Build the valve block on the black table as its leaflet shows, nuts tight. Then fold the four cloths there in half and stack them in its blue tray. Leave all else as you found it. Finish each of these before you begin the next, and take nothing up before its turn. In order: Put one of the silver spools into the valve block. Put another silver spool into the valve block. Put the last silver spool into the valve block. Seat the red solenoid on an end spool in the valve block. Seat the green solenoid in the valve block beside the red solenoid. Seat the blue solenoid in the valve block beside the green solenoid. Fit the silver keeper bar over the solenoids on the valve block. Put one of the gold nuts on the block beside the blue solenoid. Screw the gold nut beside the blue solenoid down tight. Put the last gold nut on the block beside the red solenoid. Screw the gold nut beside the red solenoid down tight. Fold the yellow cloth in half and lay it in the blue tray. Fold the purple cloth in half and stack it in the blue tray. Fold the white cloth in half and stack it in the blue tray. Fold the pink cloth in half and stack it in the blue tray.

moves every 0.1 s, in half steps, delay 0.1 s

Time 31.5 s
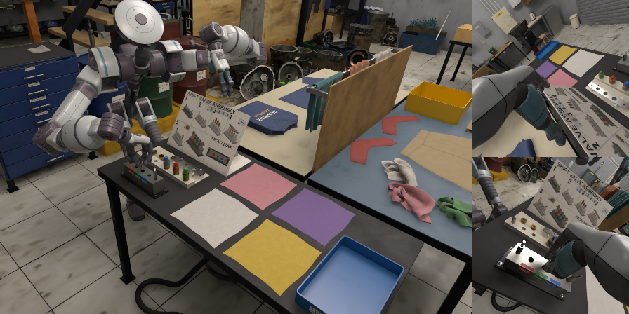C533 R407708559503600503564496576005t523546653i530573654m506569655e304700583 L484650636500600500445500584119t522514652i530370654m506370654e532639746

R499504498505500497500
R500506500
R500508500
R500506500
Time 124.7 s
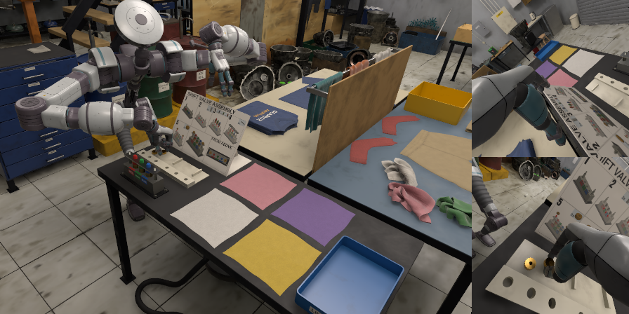C533 R419728616500600500564500576010t520537653i523578655m509555580e295667577 L484650636500600500445500584119t522514652i530370654m506370654e532640746

R500462492
R502450486
R502444476e502472499
R504446468e502472499
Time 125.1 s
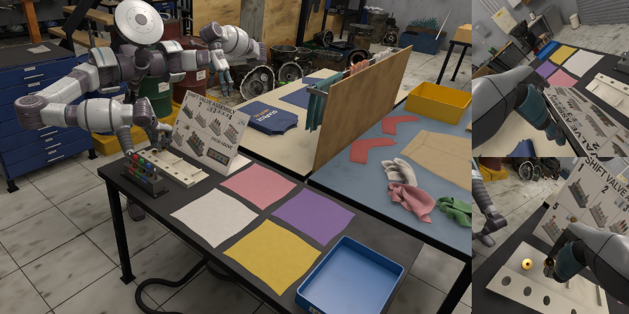C533 R420721614500600500564500576010t521537653i524579655m509556579e295665577 L484650636500600500445500584119t522514652i530370654m506370654e532640746

R510446457e507476498
R512450449e511482497
R514454440e516484496
R516456432e520484495
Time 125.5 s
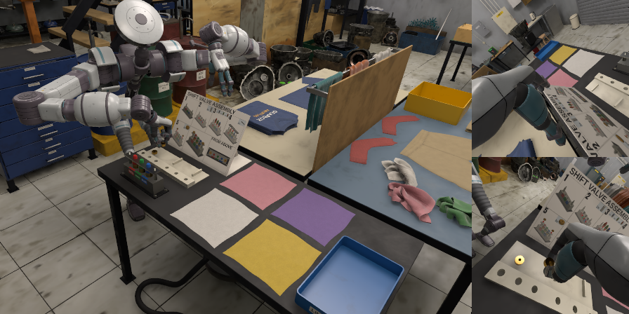C533 R421710606500600500564500576010t521537653i524579655m509556579e296660577 L483650636500600500445500584119t522514652i530370654m506370654e532640746

R520460427e524484494
R518464424t504513497e526486495
R519468420e526488495
R517472420e533490494
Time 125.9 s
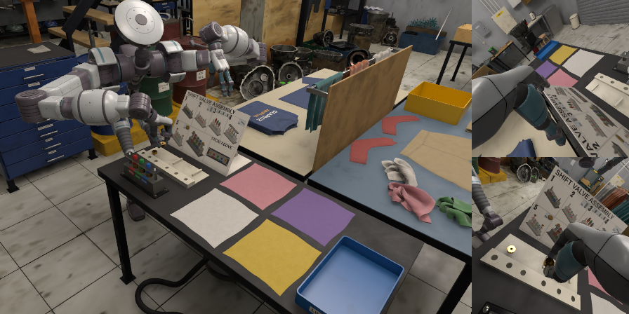C533 R425702591500600501564499576010t521537653i524579655m509556579e300657576 L484650636500600500445500584119t522514652i530370654m506370654e532640746

R516478419e533492494
R513480421e528490495
R511486420e533494494
R509488420e530496496
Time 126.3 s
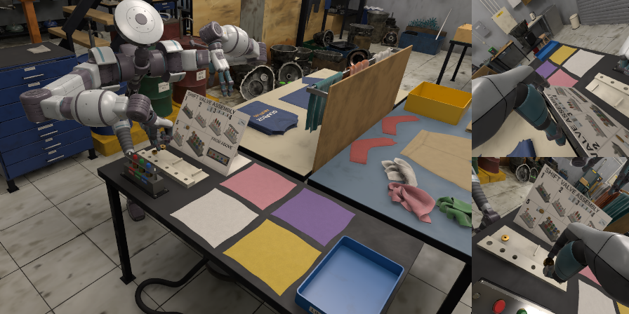C533 R428697575500600501564499577010t522537653i524579655m509556579e306655574 L484650636500600500445500584119t522514652i530370654m506370654e532639746

R510490416e536494495
R506494415e534494497
R502496418e534496497
R493496426e528496497
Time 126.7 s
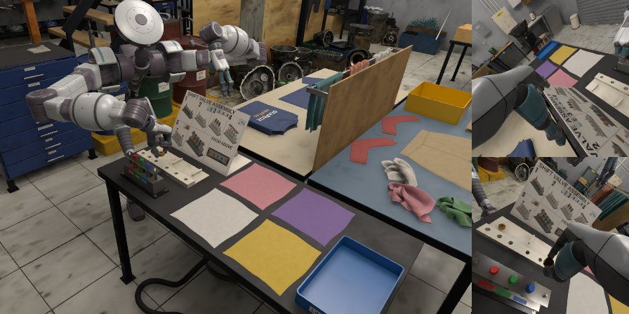C533 R429695558500600501564499577010t522537653i524579655m509556579e313655574 L483650636500600500445500584119t522514652i530370654m506370654e532640746

R486506443e513500499
R482518460498500501500
R483524477
R487520486
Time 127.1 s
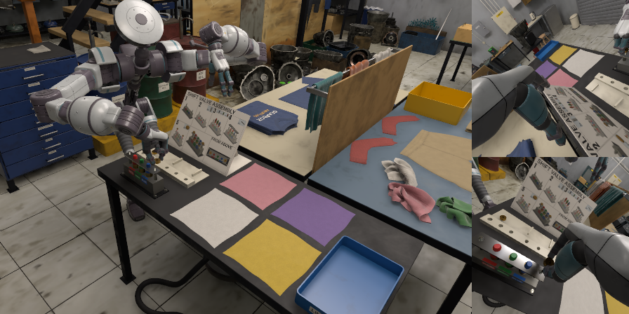C533 R427696546500600501564499577010t522537653i524579655m509556579e316655573 L484650636500600500445500584119t522514652i530370654m506370654e532639746

hold
R498504499
hold
hold
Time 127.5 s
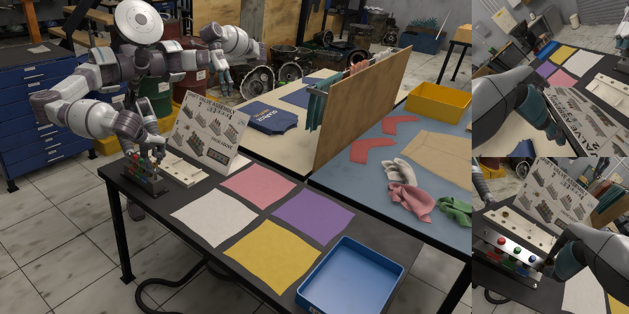C533 R425699544500600500564500577010t522537653i524579655m509556579e315656573 L484650636500600500445500584119t522514652i530370654m506370654e532639746

hold
R501500498
R499502496
hold
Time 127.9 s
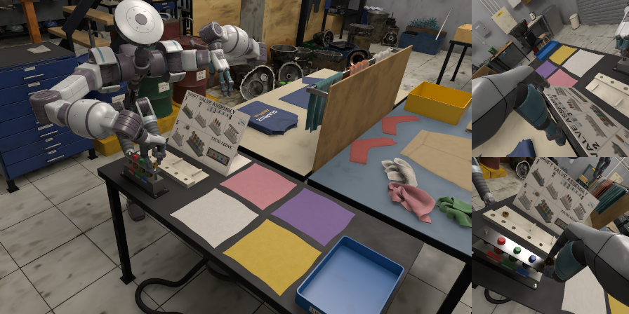C533 R425699544500600500564500577010t522537653i524579655m509556579e316656573 L484650636500600500445500584119t522514652i530370654m506370654e532639746

R499502498
R499502498
R498504499
R500506500
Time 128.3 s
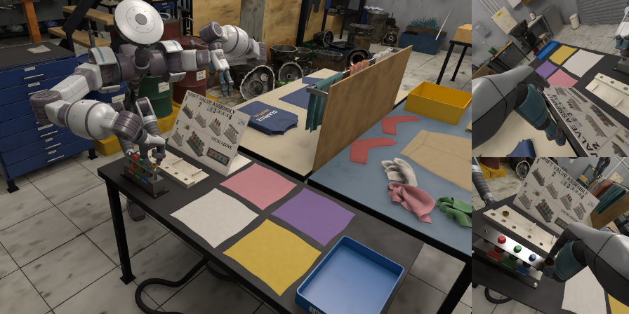C533 R425700544500600500564500577010t522537653i524579655m509556579e316657573 L484650636500600500445500584119t522514652i530370654m506370654e532639746

R500506500
R500506500
R500504500
R500504500
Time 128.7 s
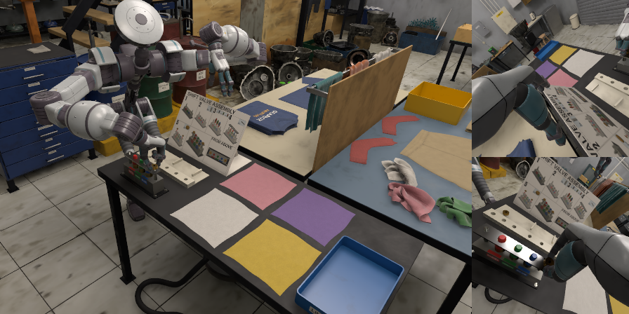C533 R425701544500600500564500577010t522537653i524579655m509556579e316657573 L484650636500600500445500584119t522514652i530370654m506370654e532639746

R500504500
R500504500
R500504500
R500504500
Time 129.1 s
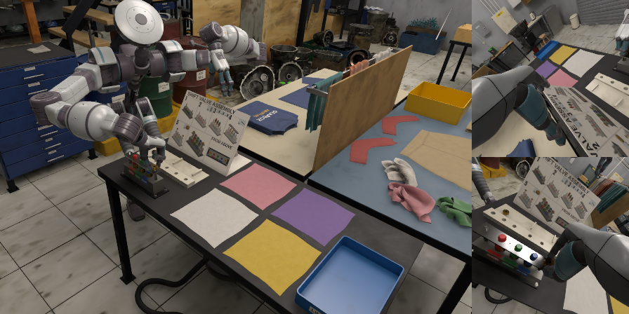C533 R425702544500600500564500577010t522537653i524579655m509556579e315658573 L484650636500600500445500584119t522514652i530370654m506370654e532639746

R500506500
hold
R500498500
hold
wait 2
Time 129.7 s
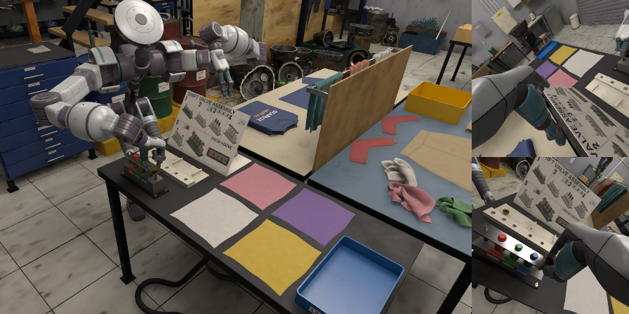C533 R425702544500600500564500577010t522537653i524579655m509556579e315658573 L484650636500600500445500584119t522514652i530370654m506370654e532639746

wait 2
Rt501506499i501494499m500500501
Rt500498500i500502500m500500502
Rt499495500i500505500m500500503
Rt495497500i505503500m500500503
Rt488501500i512499500m500500503
Rt484507500i516494500m500500503
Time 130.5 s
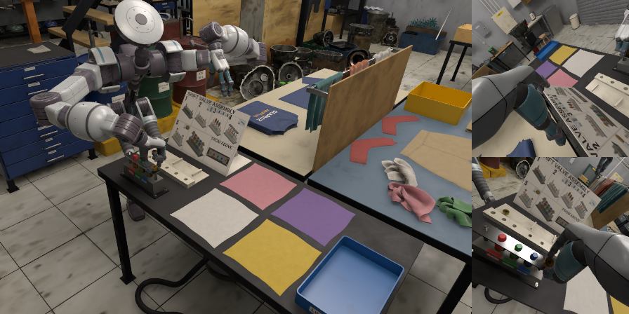C533 R425702544500600500564500577016t519533653i527583655m509556582e315658573 L484650636500600500445500584119t522514652i530370654m506370654e532639746

Rt485509500i513491500
Rt494509499i506492499m500500502
Rt502509499i498491498
Rt507510499i494491498
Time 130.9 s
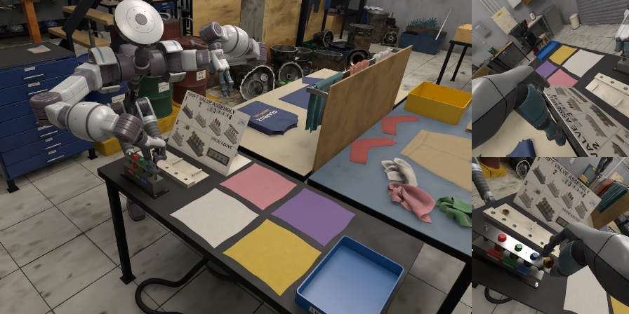C533 R425702544500600500564500577001t504543653i542574655m509556585e315658573 L484650636500600500445500584119t522514652i530370654m506370654e532639746

Rt508505500m500500501
Rt508504500i496494499
Rt509504499i496495498m500500501
Rt510503499i494496498
